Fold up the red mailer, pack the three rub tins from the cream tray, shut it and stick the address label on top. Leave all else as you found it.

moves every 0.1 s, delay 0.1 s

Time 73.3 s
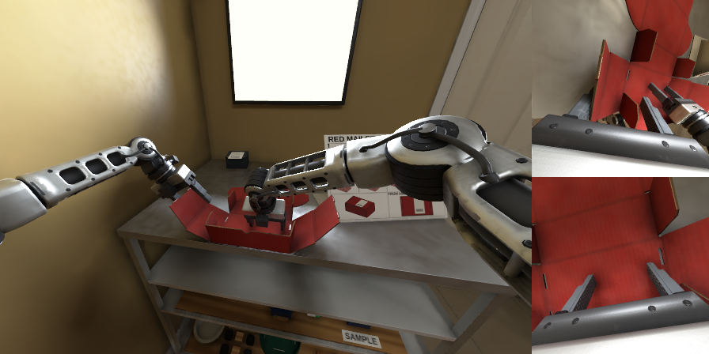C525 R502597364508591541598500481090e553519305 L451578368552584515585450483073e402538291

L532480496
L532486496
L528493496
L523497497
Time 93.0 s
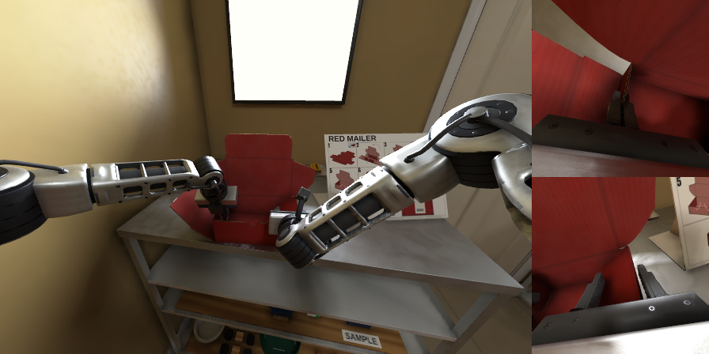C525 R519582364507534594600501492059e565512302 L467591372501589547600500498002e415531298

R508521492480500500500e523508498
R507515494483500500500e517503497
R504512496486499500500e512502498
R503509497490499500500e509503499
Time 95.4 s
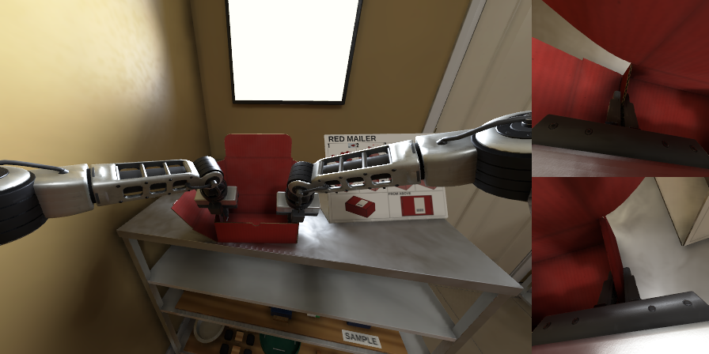C525 R523591363502589545600501495009e577516300 L467591372501589546600500499002e415531297

R500502501
hold
hold
hold
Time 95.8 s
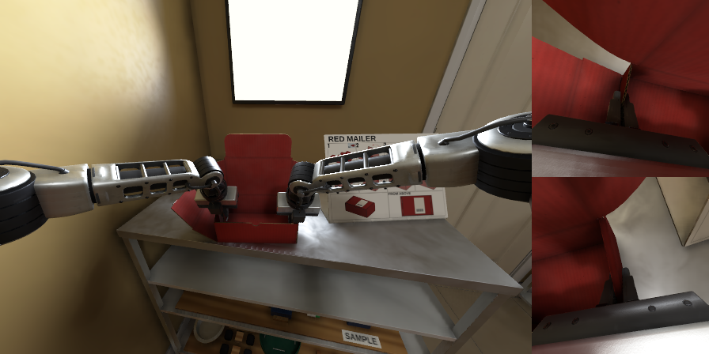C525 R523592363502589545600500495009e577516301 L467591372500589546600500499002e415531298

hold
hold
R500504501501502500508
R500506501
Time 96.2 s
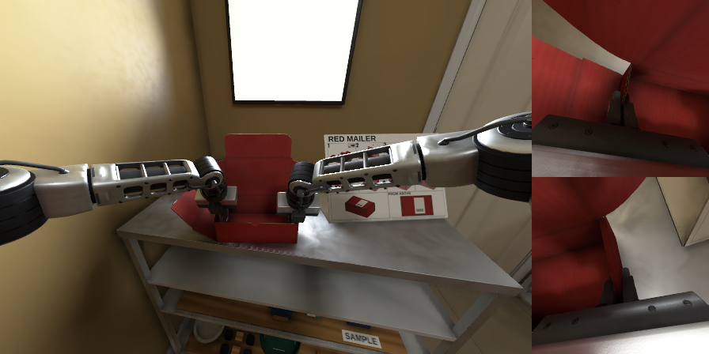C525 R523592363502589545600500495009e577516301 L467591372500589546600500499002e415531298

R501512501
R502516500500501499508e496504502
R503520499e496504502
R503520499499500499500
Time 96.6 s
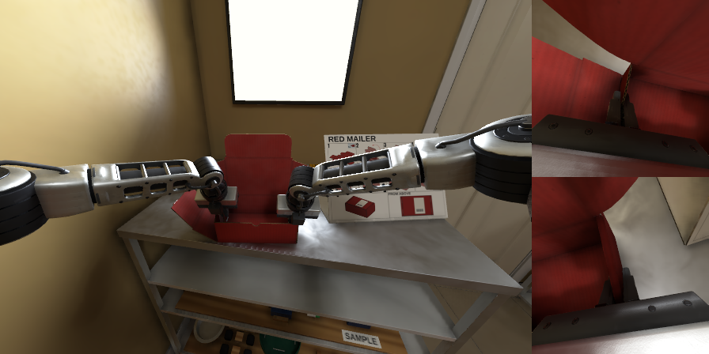C525 R523594364502589546600501494010e576517301 L467591372501589546600500498002e415531298

R504524499
R504526500
R505526500
R505526501
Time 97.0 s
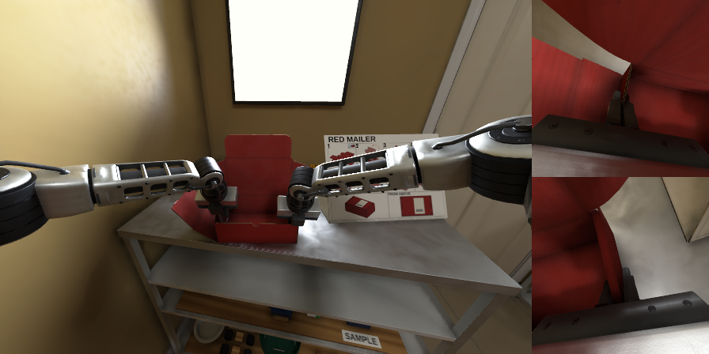C525 R523595363501590543600502494011e576518302 L467591372501589546600500499002e415531298

hold
hold
hold
R503518506504498498490 L500483501498500500540
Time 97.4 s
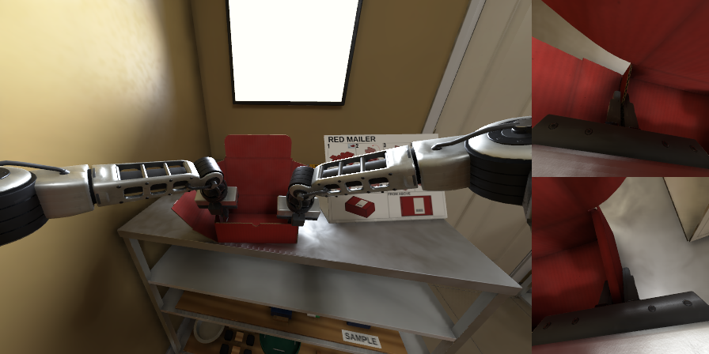C525 R523595363501591542600502494010e576518302 L467591372500589546600500499002e415531298

R501512511504496498500 L499460500498500500540
R502507512 L496443497500500500540
R502504509 L488448492500501499512
R502503505 L470461492500501497500
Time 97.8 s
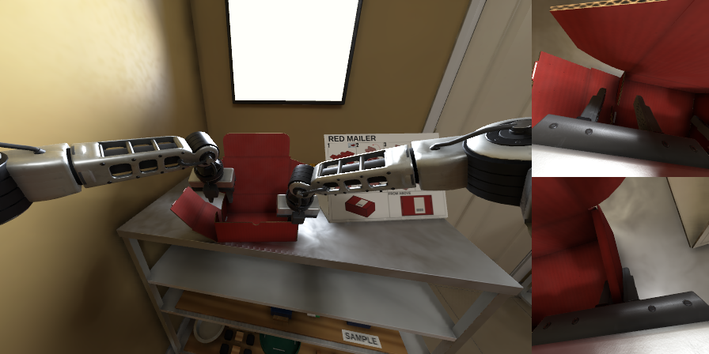C525 R523595365500590543600501497010e576518301 L464571370501589546600500498052e412523295

R501504503503499499500 L450477495500500495500
L439490499500500494500
R501505502 L437498500499500493500
L438504500499500492500e468510473
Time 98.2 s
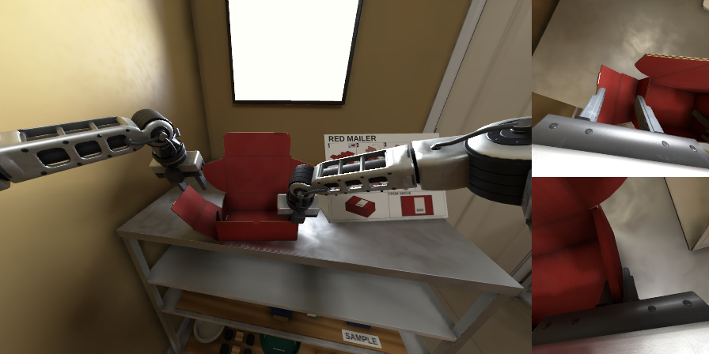C525 R523595365500590544600501498009e576518301 L441564368509589546600491498052e396524284

L442510501500500489500
L456524501500500484500
L472536501499500482500
L486527501500500488500
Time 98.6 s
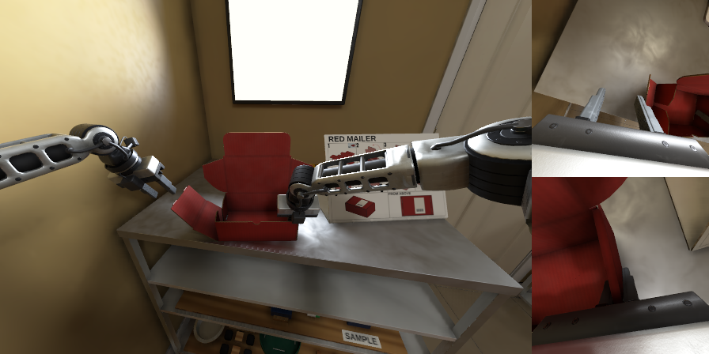C525 R523595365500590544600501498009e576518301 L423571368525586545596473498052e387529276

hold
L501501501500500499500
hold
hold
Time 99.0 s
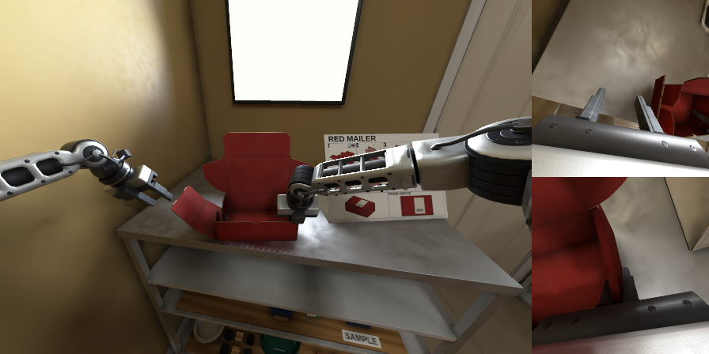C525 R523595365500590544600501498009e576518301 L421576368531584545594466498052e385534274

hold
hold
L501500500
L502499499
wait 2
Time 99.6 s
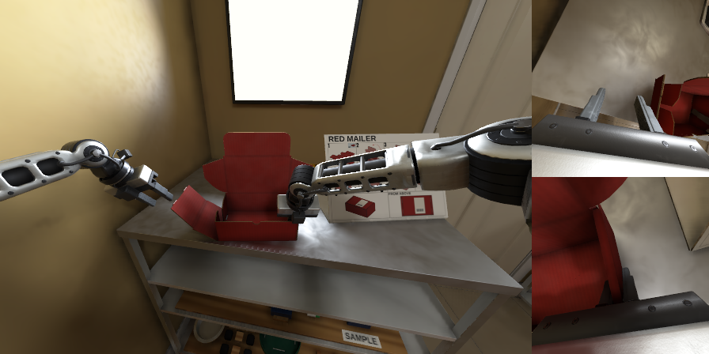C525 R523595365500590544600501498009e576518301 L421575368531584545594466498052e385534274

hold
L508508501500499496500
L517515500500498492500
L522519500500498490500
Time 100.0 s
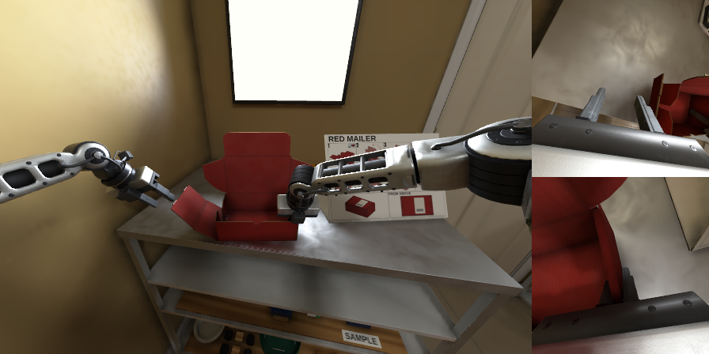C525 R523595365500590544600501498009e576518301 L424578368535582545592461499052e385536274

L523517500500498491500
L527514500500499494500
L532508501500500498500
L533495501500500504500
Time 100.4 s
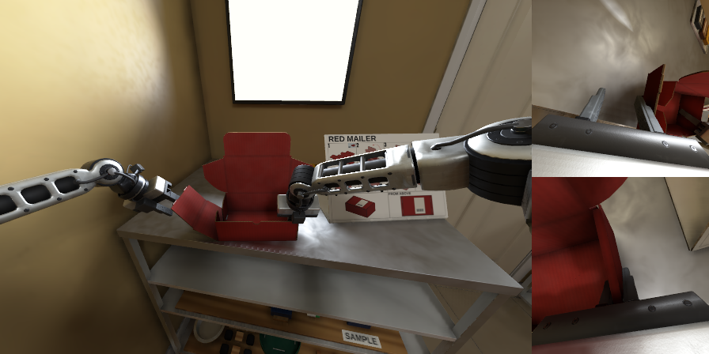C525 R523595365500590544600501498009e576518301 L434583368542578546588453500052e385538274

L531483501500500509500
L526482501500500512500e515479516
L521489501499500512500
L519493500499500511500
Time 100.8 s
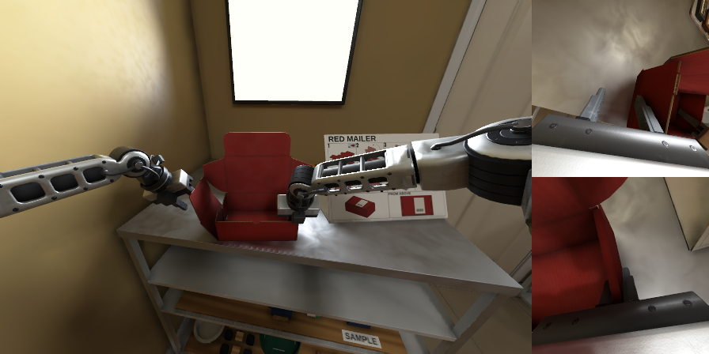C525 R523595365500590544600501498009e576518301 L446578368531583546594465500052e390533280

L518495500500500510500
L512497501500500506500
L505499501
hold
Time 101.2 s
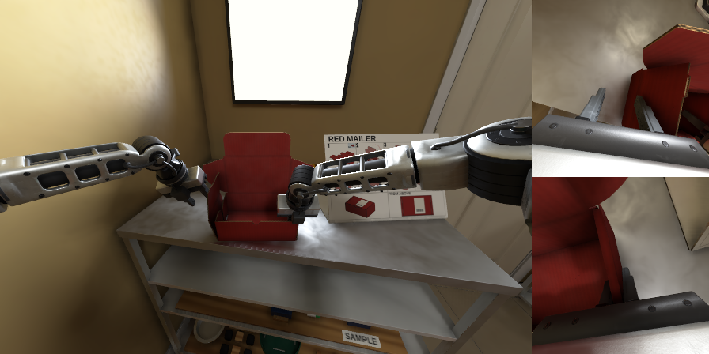C525 R523595365500590544600501498009e576518301 L452576368521586546597476501052e396529285

hold
L513498501500500508500
L525495501500500515500
L527495501500500514500
L520499501499500509500
